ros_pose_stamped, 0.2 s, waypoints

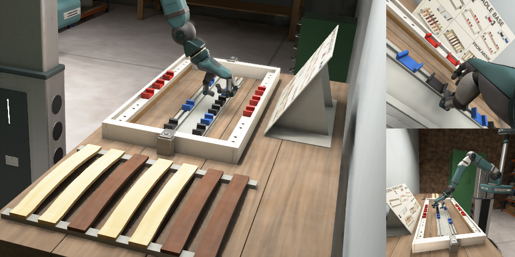R 87 -608 41, 1 -8 -100, 0 -100 8, 21, tips 17 22 107, 17 72 108, 6 43 74. Base. Camera -1522 -952 649, 89 23 -40, 28 -96 7
pose: {position: {x: 0.0873, y: -0.6081, z: 0.0411}, orientation: {x: 0.999, y: 0.002, z: 0.007, w: 0.038}}
gripper: {position: 0.0211}
thumb: {thumb_x: 0.0169, thumb_y: 0.0217, thumb_z: 0.1068}
index: {index_x: 0.0165, index_y: 0.0724, index_z: 0.1079}
middle: {middle_x: 0.0064, middle_y: 0.0434, middle_z: 0.0743}
base: {forward: 0.0000, left: 0.0000, turn_left: 0.000}

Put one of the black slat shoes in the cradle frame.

pose: {position: {x: 0.0873, y: -0.6083, z: 0.0185}, orientation: {x: 0.999, y: -0.001, z: 0.008, w: 0.037}}
gripper: {position: 0.0139}
thumb: {thumb_x: 0.0169, thumb_y: 0.0267, thumb_z: 0.1068}
index: {index_x: 0.0165, index_y: 0.0674, index_z: 0.1079}
middle: {middle_x: 0.0065, middle_y: 0.0434, middle_z: 0.0736}
base: {forward: -0.0002, left: 0.0000, turn_left: 0.000}
